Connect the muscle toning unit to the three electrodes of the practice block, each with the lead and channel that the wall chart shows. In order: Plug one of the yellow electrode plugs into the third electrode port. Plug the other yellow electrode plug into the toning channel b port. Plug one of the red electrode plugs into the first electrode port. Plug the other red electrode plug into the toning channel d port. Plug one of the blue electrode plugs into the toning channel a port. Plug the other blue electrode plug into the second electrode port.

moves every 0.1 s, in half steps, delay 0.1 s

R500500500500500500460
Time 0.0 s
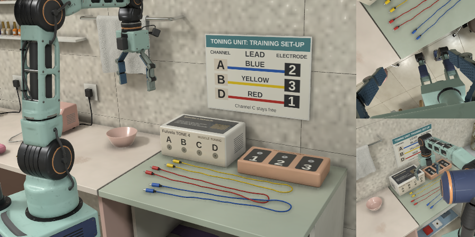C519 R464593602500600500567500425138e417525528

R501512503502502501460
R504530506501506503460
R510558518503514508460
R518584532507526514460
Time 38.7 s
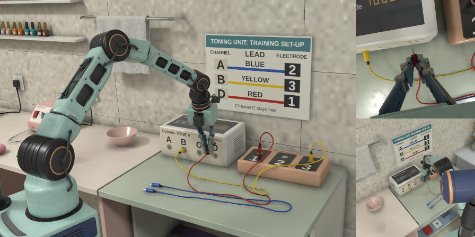C519 R522664635513596523586500450012e450555574

R500508500503510499500
R500502500500504500500
hold
hold
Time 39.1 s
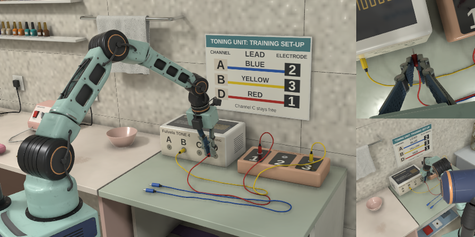C519 R522665635515596523583500445011e449556574

R501506503
R500514504
R500520504
R500522504
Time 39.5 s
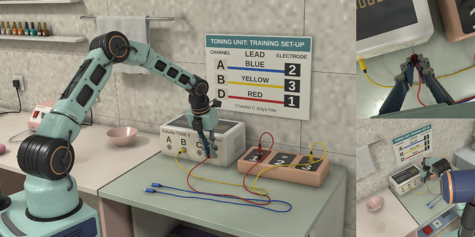C519 R522668636514596523584500445011e450557575

R503518508
R505512509501500498500
R505504509
R505500509
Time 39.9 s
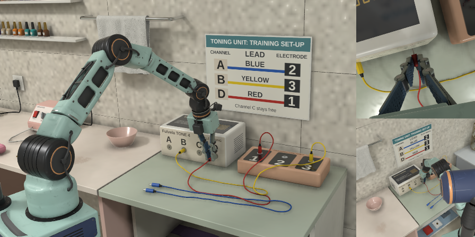C519 R523671638515596523584500445011e451559577

R505500509
R504500506
hold
hold
R505498509
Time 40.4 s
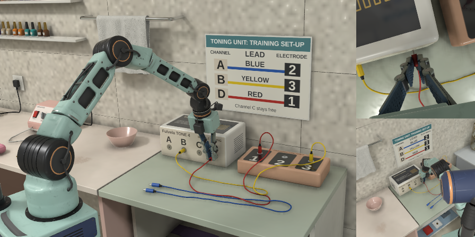C519 R523671638515596523584500445011e451560577

R507498514
R510496518
R511496520
R512496521
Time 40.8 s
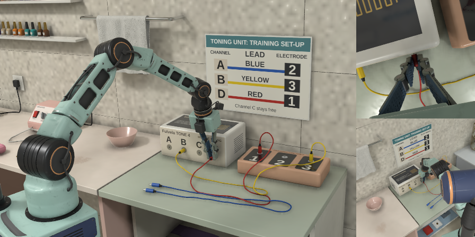C519 R524670640514597521583500445011e452563579

R511496520
R507496514
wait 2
R505498509
R503500503
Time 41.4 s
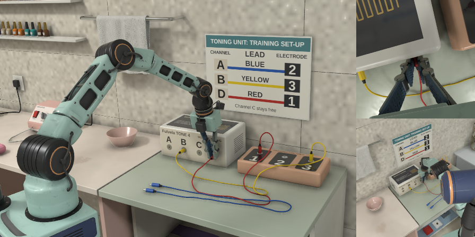C519 R525670641514597521584500445011e452563579

R500500500
R498500499
R498500499
hold
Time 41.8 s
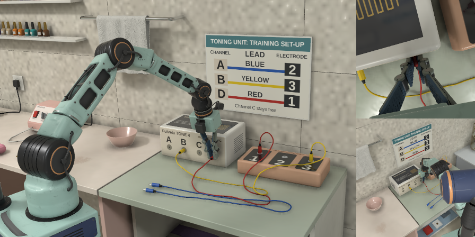C519 R525671641515596523584500445011e452562578

hold
hold
R499500497500500500516
hold
hold
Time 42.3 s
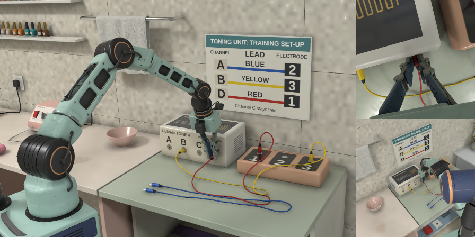C519 R525671640515596523584500445024e452562578

hold
R500498500
R498490499
R497480497
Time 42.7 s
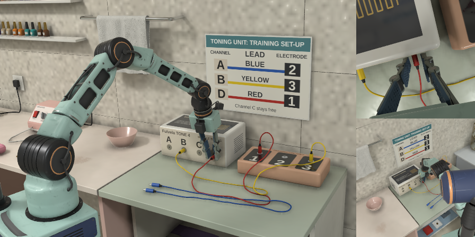C519 R524670640515596523584500445028e452561578

R492466490499496502500
R483454484497490501516
R466458474496478500500
R447468467494464499519
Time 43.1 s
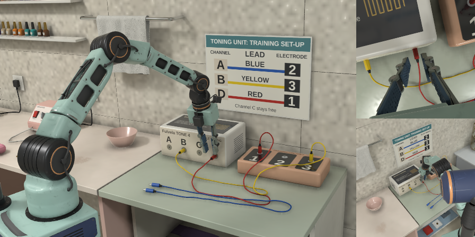C519 R520661637513597523588499453039e449554573

R437482459491452500500
R430490455490444502500e483462466
R427496454490442502500
R426498456492440503500
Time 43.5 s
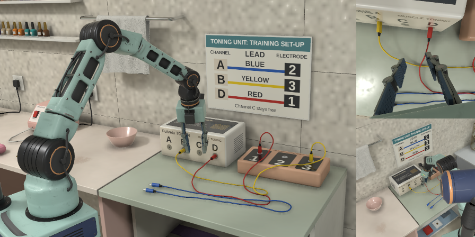C519 R505658627504598520600498492048e444545565

R432500456494440504500
R433500459496442505500
R435500460498442505500
R437502460498440504500
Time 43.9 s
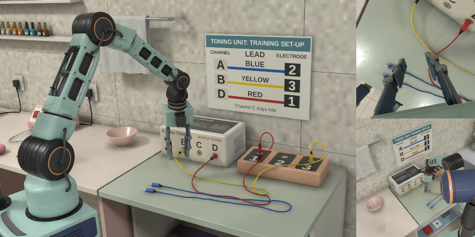C519 R489658618493598517593500536048e442539556

R444506464500440504500
R449510468501442507500
R456518471503442508500
R462526476506442507500
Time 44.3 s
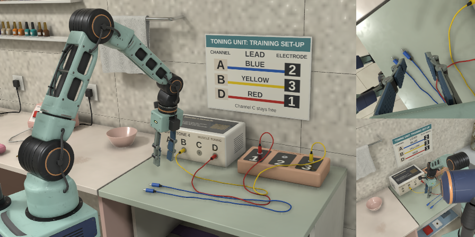C519 R478661611483598513567502574048e444537551

R476536485506448505500
R486544492506454505500
R495540498505468504500e527524519
R500528500503484503500
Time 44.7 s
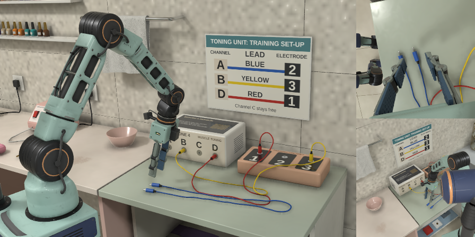C519 R474669609475596511539500592048e450541553

R500514500
R501506498500498500500
hold
hold
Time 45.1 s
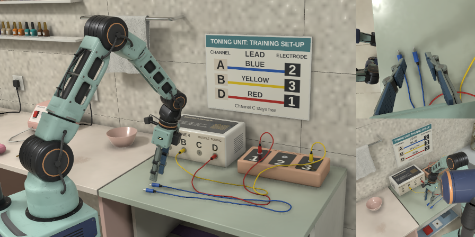C519 R474671608474596510536500593048e451542554

R497508501500502500480
R495520502
R495530502500502500500
R495534502500502500500
